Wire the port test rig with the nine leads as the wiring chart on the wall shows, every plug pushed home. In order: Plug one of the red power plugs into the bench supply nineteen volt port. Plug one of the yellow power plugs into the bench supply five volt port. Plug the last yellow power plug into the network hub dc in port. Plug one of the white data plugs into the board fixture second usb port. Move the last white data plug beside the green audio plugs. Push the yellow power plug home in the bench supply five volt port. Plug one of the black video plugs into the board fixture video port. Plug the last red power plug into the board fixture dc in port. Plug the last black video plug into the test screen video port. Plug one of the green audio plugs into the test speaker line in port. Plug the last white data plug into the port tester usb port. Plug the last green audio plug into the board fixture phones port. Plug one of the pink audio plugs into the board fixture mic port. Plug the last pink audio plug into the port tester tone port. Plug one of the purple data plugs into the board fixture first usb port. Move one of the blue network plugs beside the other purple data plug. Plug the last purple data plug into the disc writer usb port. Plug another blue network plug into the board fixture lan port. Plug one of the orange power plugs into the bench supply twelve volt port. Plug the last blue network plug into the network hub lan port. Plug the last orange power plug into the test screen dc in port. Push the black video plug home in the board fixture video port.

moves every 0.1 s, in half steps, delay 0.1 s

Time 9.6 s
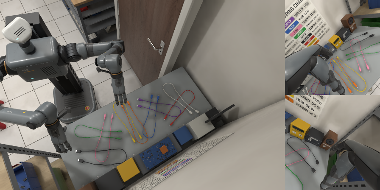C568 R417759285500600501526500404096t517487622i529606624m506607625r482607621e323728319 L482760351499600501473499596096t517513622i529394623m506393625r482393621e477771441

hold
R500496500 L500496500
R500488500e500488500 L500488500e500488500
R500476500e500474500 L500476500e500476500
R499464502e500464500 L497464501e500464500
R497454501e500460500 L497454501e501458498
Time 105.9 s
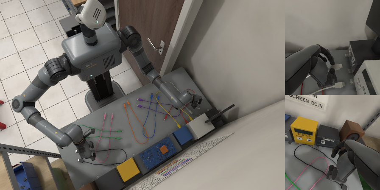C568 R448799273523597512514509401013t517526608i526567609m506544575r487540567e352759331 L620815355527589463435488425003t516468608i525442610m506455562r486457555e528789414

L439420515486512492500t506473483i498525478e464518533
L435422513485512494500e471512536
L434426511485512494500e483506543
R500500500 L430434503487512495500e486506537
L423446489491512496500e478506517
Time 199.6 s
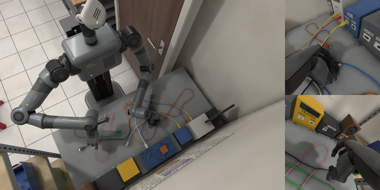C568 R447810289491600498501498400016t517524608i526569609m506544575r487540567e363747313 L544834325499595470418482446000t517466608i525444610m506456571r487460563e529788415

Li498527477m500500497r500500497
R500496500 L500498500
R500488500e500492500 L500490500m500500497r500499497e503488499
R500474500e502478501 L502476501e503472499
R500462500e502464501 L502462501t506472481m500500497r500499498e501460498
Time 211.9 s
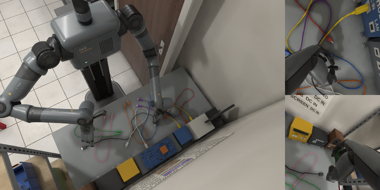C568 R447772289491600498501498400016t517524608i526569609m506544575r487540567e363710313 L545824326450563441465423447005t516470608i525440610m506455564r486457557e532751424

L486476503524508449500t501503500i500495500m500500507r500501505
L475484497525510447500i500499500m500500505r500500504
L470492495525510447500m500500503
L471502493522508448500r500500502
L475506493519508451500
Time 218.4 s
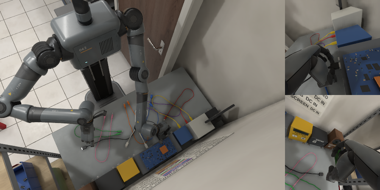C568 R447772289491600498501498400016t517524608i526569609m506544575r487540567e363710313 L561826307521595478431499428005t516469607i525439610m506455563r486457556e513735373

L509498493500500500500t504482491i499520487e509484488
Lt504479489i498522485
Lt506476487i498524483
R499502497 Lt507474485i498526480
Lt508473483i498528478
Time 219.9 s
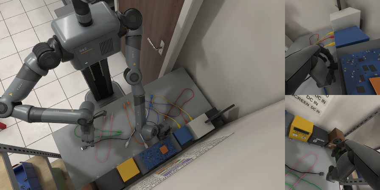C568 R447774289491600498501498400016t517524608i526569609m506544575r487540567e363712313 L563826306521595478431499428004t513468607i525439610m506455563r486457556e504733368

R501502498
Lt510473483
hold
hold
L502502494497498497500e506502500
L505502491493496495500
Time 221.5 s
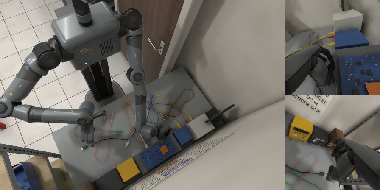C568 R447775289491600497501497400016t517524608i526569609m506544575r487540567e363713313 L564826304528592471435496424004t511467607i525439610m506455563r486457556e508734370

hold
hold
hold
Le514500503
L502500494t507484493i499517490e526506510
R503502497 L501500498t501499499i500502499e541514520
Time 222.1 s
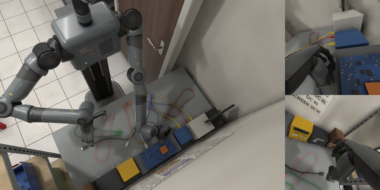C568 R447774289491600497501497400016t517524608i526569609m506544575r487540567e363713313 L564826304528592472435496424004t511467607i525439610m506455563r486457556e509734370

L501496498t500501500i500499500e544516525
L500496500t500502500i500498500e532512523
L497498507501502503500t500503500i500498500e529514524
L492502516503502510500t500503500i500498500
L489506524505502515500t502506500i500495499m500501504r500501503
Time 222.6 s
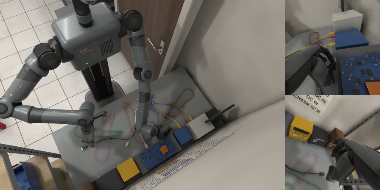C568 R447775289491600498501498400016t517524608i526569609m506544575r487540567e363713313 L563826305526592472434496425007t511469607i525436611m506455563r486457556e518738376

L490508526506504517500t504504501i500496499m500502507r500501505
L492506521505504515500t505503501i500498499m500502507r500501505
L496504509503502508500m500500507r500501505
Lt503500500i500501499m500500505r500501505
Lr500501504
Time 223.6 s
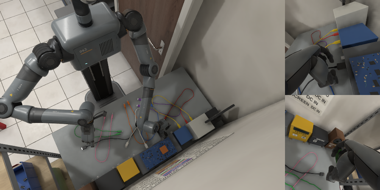C568 R447775289491600498501498400016t517524608i526569609m506544575r487540567e363713313 L560823310514596475432491427008t518471607i526436608m506456574r487460566e528742385

L495434519498512499500t500502501i500499501m500500501r500500501e548504553
L491426522499518497500t500499500i500503500m500501500e552500559
L491422524499524497500t499504501i500497501m500500501e549496557
L493420525499528497500i500498501e546492559
L495422524499528497500e542486553
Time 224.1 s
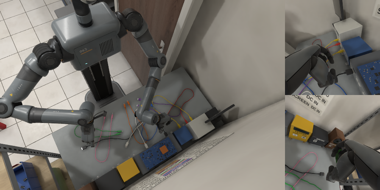C568 R447775289491600498501498400016t517524608i526569609m506544575r487540567e363713313 L558804316511595471421491439007t517471607i525437608m506457574r487460567e540743400

L494430521499524497500e537486544
L495440518500522500500e529484535
L494452515500518500500e523486530
L496464511500512500500
L498484506500506500500
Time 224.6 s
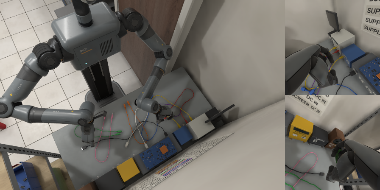C568 R447775289491600498501498400016t517524608i526569609m506544575r487540567e363713313 L557787321506595468410491457010t517472607i526436609m506456575r487460567e550739412

hold
hold
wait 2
R500502500 L500502500
R500510500e500512500 L500510500e500512500
R499524502e500526500 L500524500e502526501
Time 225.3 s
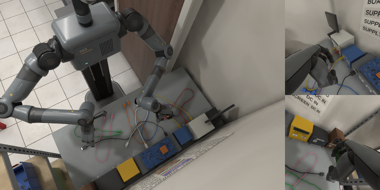C568 R447775289491600498501498400016t517524608i526569609m506544575r487540567e363713313 L557786321506595468410491458010t517472607i526436609m506456575r487460567e551738413

R500538500e500538500 L500538500e502538501
R501546498e502544501 L500546500e500542500
R500552500e502546501 L500552500e497544501
R499546502e502544501 L500546500e498542499
R500540500e500542500 L500540500e500542500
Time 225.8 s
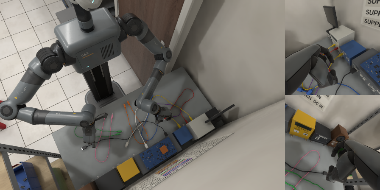C568 R447786289491600498501498400016t517524608i526569609m506544575r487540567e363723313 L557797321506595468410491458010t517472607i526436609m506456575r487460567e550748413

R500542500e500542500 L500542500e500542500
R500542500e500542500 L500542500e500542500
R500542500e500542500 L500542500e500542500
R500542500e500542500 L499540502e500542500
R500540500e500540500 L499540502e500542500
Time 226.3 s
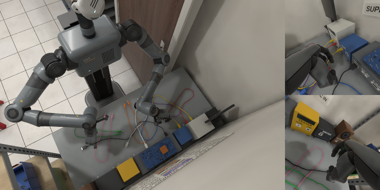C568 R447798289491600498501498400016t517524608i526569609m506544575r487540567e363735313 L557809321506595468410491458010t517472607i526436609m506456575r487460567e550760413

R500538500e500540500 L500540500e500540500
R500536500e500540500 L500538500e500540500
R500530500e499536497 L500530500e503538499
R500518500e499524497 L500518500e503526499
L500504500
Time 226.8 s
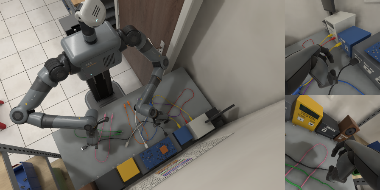C568 R447808289491600498501498400016t517524608i526569609m506544575r487540567e363746313 L557819321506595468410491458010t517472607i526436609m506456575r487460567e551771414

R499500502
hold
hold
hold
Le489514502
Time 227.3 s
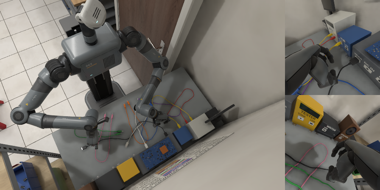C568 R447809289491600498501498400016t517524608i526569609m506544575r487540567e363747313 L557819321506595468409491458010t517472607i526436609m506456575r487460567e551772413

Le464536505
Le441552507
L498500499e431554506
Le428550502
Le425544499
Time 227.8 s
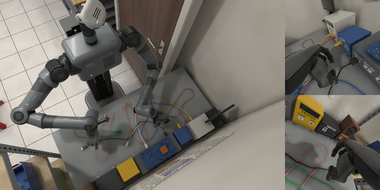C568 R447809289491600498501498400016t517524608i526569609m506544575r487540567e363747313 L557819321505595468409491458010t517472607i526436609m506456575r487460567e540782415

Le422538496
Le419532492
L499502502e429522490
Le459512495
L500500500
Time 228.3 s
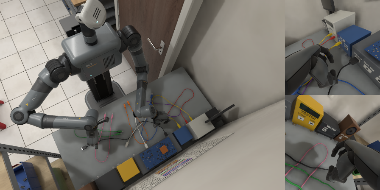C568 R447809289491600498501498400016t517524608i526569609m506544575r487540567e363747313 L557820321505595468410491458010t517472607i526436609m506456575r487460567e519791413

hold
hold
hold
L512500518501518498500
L529502537503536499500
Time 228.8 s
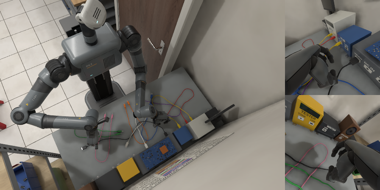C568 R447809289491600498501498400016t517524608i526569609m506544575r487540567e363747313 L557820321506595468409491458010t517472607i526436609m506456575r487460567e518792413

L538504551502548501500
L540502556502554501500
L537502553503550499500
L529500541501542498500e533478575
L515500521501524498500
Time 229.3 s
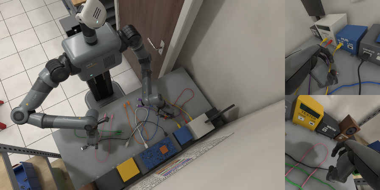C568 R447809289491600498501498400016t517524608i526569609m506544575r487540567e363747313 L566820334493595470400492500010t517472607i526436609m506456575r487460567e526790435

L506500507500508500500
hold
hold
hold
Le472512489
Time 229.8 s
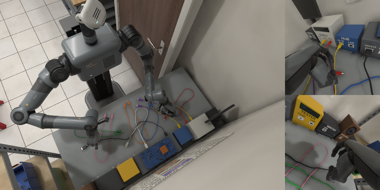C568 R447809289491600498501498400016t517524608i526569609m506544575r487540567e363747313 L568820337490595471401493511010t517472607i526436609m506456575r487460567e529788441

Le446524479
Le437528474
Le436524471
Le436520467
Le435514464
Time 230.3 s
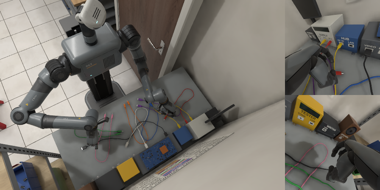C568 R447809289491600498501498400016t517524608i526569609m506544575r487540567e363747313 L568820337489595471401492511010t517472607i526436609m506456575r487460567e516793435

Le442510467
hold
hold
hold
L513504516502516501500e520496525
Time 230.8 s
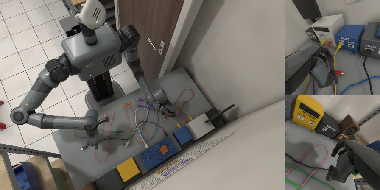C568 R447809289491600498501498400016t517524608i526569609m506544575r487540567e363747313 L568820337490595471401493511010t517472607i526436609m506456575r487460567e505796429

L523506530502530501500e535492548
L524506537502536501500
L523504535502534501500
L514502520502520501500
L504500506500506500500
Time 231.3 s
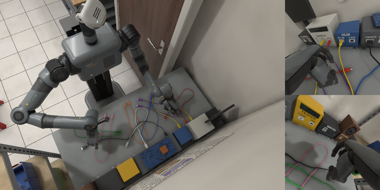C568 R447809289491600498501498400016t517524608i526569609m506544575r487540567e363747313 L573822345482596476407492536010t517472607i526436609m506456575r487460567e512793439

hold
L500500500500500500500
hold
L498502499
L489510485500498500500
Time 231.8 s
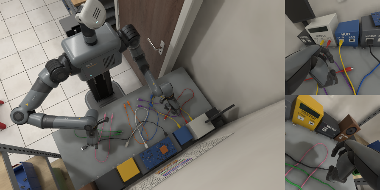C568 R447809289491600498501498400016t517524608i526569609m506544575r487540567e363747313 L573822345482596477408492537010t517472607i526436609m506456575r487460567e513793440

L479518471500496500500
L476522467500494500500
L477524470500494500500
L483526476
L488528482500498500500
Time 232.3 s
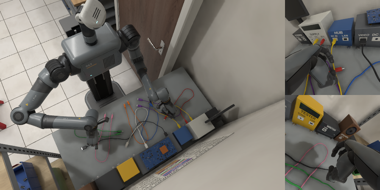C568 R447809289491600498501498400016t517524608i526569609m506544575r487540567e363747313 L568827338483596476406491533010t517472607i526436609m506456575r487460567e511794436

L492526488e503500499
L494524493500498500500e510498506
L496522494
L497518497
L499510497
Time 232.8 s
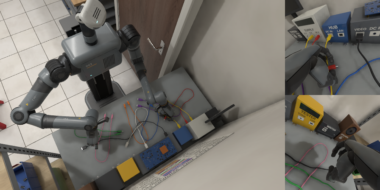C568 R447809289491600498501498400016t517524608i526569609m506544575r487540567e363747313 L566834335483596476406491532010t517472607i526435609m506456575r487460567e511794435

hold
hold
hold
L507502505m500500501
L513504509
L510504513
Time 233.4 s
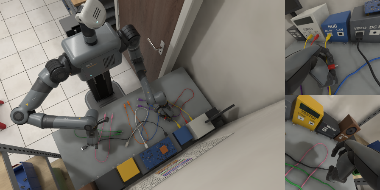C568 R447809289491600498501498400016t517524608i526569609m506544575r487540567e363747313 L566835335483596476406492532010t517472607i526435609m506456575r487460567e511794435

L503502514
hold
hold
hold
Lt500495500i499505499
hold
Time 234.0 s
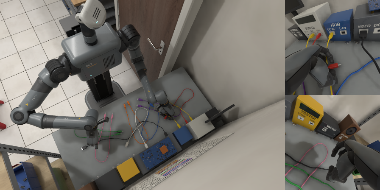C568 R447809289491600498501498400016t517524608i526569609m506544575r487540567e363747313 L567836337483596476406492532010t517472607i526435609m506456575r487460567e511794436

Li499505500
Li499505500
hold
Lt500498500i499505500
Lt501497499i500504498m500500499
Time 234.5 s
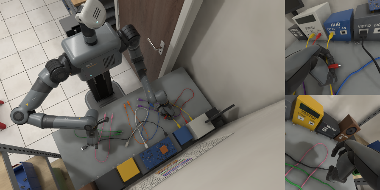C568 R447809289491600498501498400016t517524608i526569609m506544575r487540567e363747313 L567836337483596476406491532002t517468607i525442609m506456575r487460567e511794436

Lt502486493i499514491m500500497r500500498
Lt504476485i498523482r500500497
Lt505473483i498525480m500500497
Lm500500497r500500497
Lt506473483i498525479m500500497r500500497
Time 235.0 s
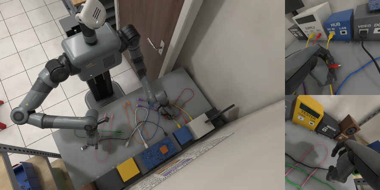C568 R447809289491600498501498400016t517524608i526569609m506544575r487540567e363747313 L567836337483596476406491532000t517466607i525444609m506456572r487460564e511794436

Lt506472482i498526478m500500497
Lm500500497r500500497
hold
L496498494498496499500i498527478m500500497r500499497
L488492482497492497500e495502492
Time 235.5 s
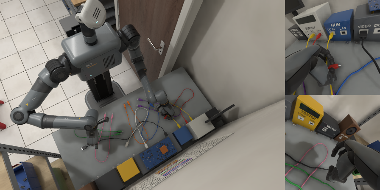C568 R447809289491600498501498400016t517524608i526569609m506544575r487540567e363747313 L567835337483596476406492532000t517466608i525444610m506456568r487460560e511794436

L477484470497486492500t506472481m500500497r500499498e501500487
L471478463497478490500e503500480
L467472464497468492500e503502469
L462466466497456497500i498528476m500499499r500499499e504502456
L463466469498448499500e513498445
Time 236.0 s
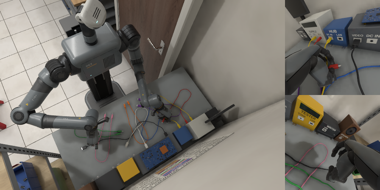C568 R447809289491600498501498400016t517524608i526569609m506544575r487540567e363747313 L562831330494596471401498515000t516465608i525444610m506456565r487458557e511795432

L465470467500446500500e524492432
L471480463500444500500e531486420
L479492455502444501500e517482406
L483498449502446501500e492478394
L485502445501448503500
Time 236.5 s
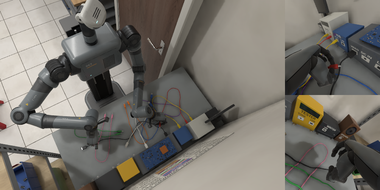C568 R447809289491600498501498400016t517524608i526569609m506544575r487540567e363747313 L554824320510595472407499464000t516465608i525444610m506455564r486457556e515792412

L486504447501452503500
L488504454499460502500e495458414
L493502469500472500500e506466445
L498500489
hold
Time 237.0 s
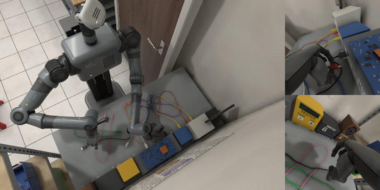C568 R447809289491600498501498400016t517524608i526569609m506544575r487540567e363747313 L550825307520596479429499430000t515465608i525444610m506455564r486457556e512783387

hold
hold
L500488500494500498500
L499478504490500494500
L498470506490500494500
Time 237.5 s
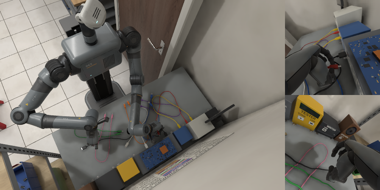C568 R447809289491600498501498400016t517524608i526569609m506544575r487540567e363747313 L550824307520595478429498429000t515465608i525444610m506455564r486457556e512783388

L498468506493500495500
L497478503496500499500
hold
hold
hold
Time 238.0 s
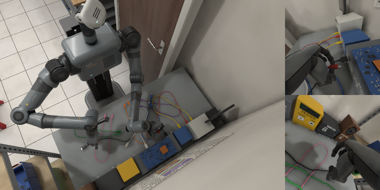C568 R447809289491600498501498400016t517524608i526569609m506544575r487540567e363747313 L550818308523593472429496429000t515465608i525444610m506455564r486457556e512785391

hold
L505508491506500502500
L510520485511500504500e516482474
L510530485510500506500e522480476
L509534488509500505500e514484482
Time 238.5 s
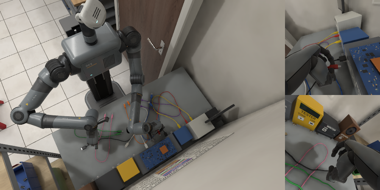C568 R447809289491600498501498400016t517524608i526569609m506544575r487540567e363747313 L551820306522595476429498429000t515465608i525444610m506455564r486457556e513783387

L504520495
hold
L499498502
hold
L503502499
